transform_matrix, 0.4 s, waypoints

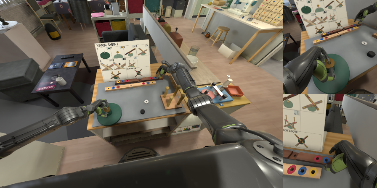R 693 -244 64, 8 49 -87, 98 -18 0, 28, tips 15 17 125, 15 76 125, 6 44 74, -10 40 66, -21 39 60. L 406 157 72, -5 -50 -86, -100 9 0, 20, tips 17 -23 106, 17 -71 107, 6 -45 63, -10 -43 56, -22 -41 51. Head -9 53. Camera 97 -11 623, 59 -9 -80, -15 -99 0
right matrix: 0.156 0.984 0.085 0.693 0.852 -0.177 0.493 -0.244 0.500 -0.005 -0.866 0.064; gripper: 0.028; thumb: 0.015 0.017 0.125; index: 0.015 0.076 0.125; middle: 0.006 0.044 0.074; ring: -0.010 0.040 0.066; little: -0.021 0.039 0.060
left matrix: -0.076 -0.996 -0.047 0.406 -0.861 0.089 -0.500 0.157 0.502 0.002 -0.865 0.072; gripper: 0.020; thumb: 0.017 -0.023 0.106; index: 0.017 -0.071 0.107; middle: 0.006 -0.045 0.063; ring: -0.010 -0.043 0.056; little: -0.022 -0.041 0.051
head: -0.154 0.926

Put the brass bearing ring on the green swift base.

right matrix: 0.156 0.984 0.085 0.693 0.851 -0.177 0.494 -0.245 0.501 -0.005 -0.865 0.064; gripper: 0.027; index: 0.015 0.075 0.126; middle: 0.006 0.043 0.074; ring: -0.010 0.041 0.067; little: -0.021 0.039 0.059
left matrix: -0.070 -0.996 -0.048 0.406 -0.863 0.085 -0.498 0.157 0.500 0.007 -0.866 0.064; gripper: 0.006; thumb: 0.018 -0.030 0.104; index: 0.018 -0.065 0.105; ring: -0.010 -0.043 0.055; little: -0.021 -0.041 0.051
